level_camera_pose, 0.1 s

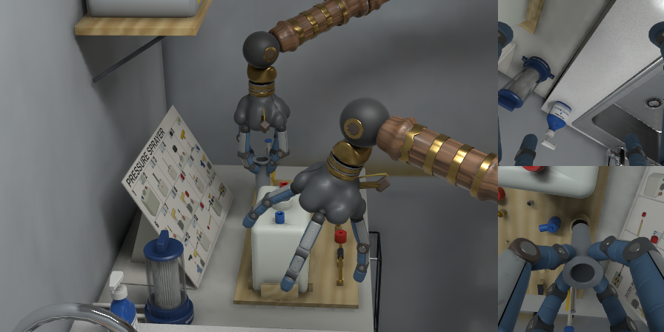R 8 889 1758, -1 100 0, -73 -1 68, 29, tips 0 -23 179, 26 0 178, 0 26 178, -23 0 179. L 78 815 1272, -33 93 15, 89 36 -28, 195, tips 0 110 179, 110 0 179, 0 -110 179, -110 0 179. Base. Camera 1084, -1 45 89, 100 3 0
R502722690499600500427499568029t500500500i500500500m500500500r500500500 L520704568467593515589536472195t500500500i500500500m500500500r500500500 B500500500

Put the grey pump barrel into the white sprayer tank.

R502711688500600500423500563014t500512494i484500492m499484492r519499490
